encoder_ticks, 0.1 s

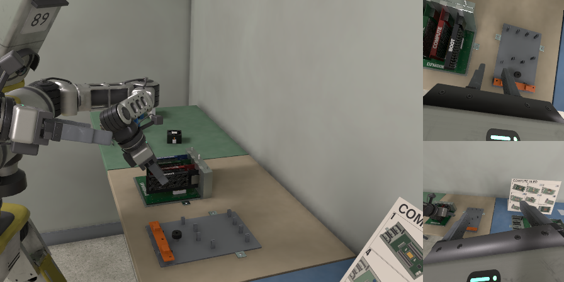R joints 8 76 52 140 -80 71 11, 337 -254 417, 83 47 -29, 54 -81 22, 110. L joints 86 37 -86 135 -121 110 114, 386 143 144, 51 22 -83, 39 -92 -1, 37. Torso joints 411. Base. Camera 543 -867 665, -2 93 -38, 100 4 5
2141,2910,2638,3639,1142,2855,2171,110,3031,2467,1072,3582,676,3295,3348,37,411,0,0,2048

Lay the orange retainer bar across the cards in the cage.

2142,2909,2638,3640,1143,2855,2170,110,3086,2355,970,3523,696,3240,3444,37,411,0,0,2048
